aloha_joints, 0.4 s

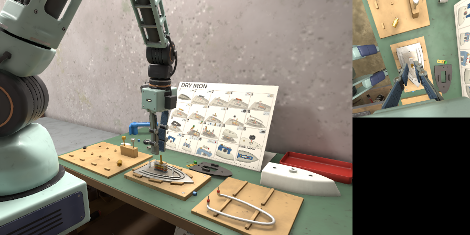R joints 43 26 50 124 -23 41 -72, 417 23 943, 0 8 -100, 100 6 0, 21. Torso joints 369. Base. Camera -108 -480 1204, 75 62 -23, 63 -78 -2
[0.749, 0.453, 0.871, 2.157, -0.396, 0.718, -1.258, 0.15, 0.369, 0.000, 0.000, 0.000]

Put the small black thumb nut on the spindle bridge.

[0.503, 0.458, 0.893, 2.118, -0.427, 0.748, -1.086, 0.20, 0.369, 0.000, 0.000, 0.000]
